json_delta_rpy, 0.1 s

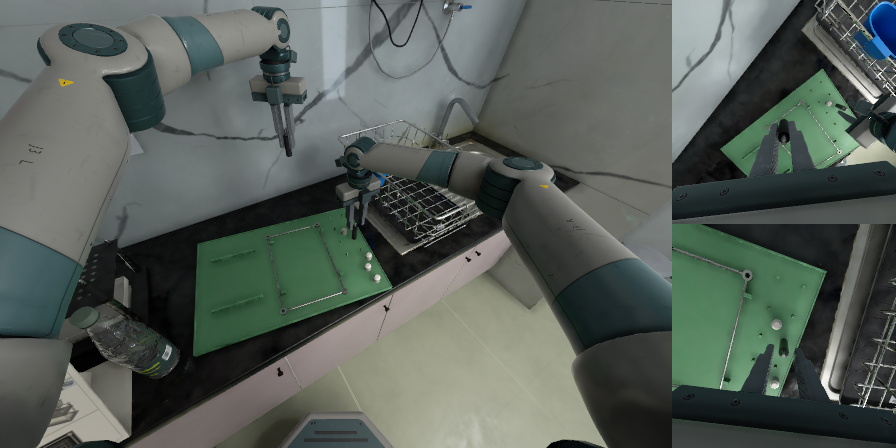R 706 -66 937, 0 0 -100, 50 -87 0, 34. L 793 140 1180, 0 0 -100, -17 -98 0, 16. Base. Head 0 46. Camera 139 0 1524, 69 0 -72, 0 -100 0

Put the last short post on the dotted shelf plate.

{"right": {"position": {"x": -0.8, "y": -0.7, "z": -9.4}}, "left": {"grip": 0.00}}
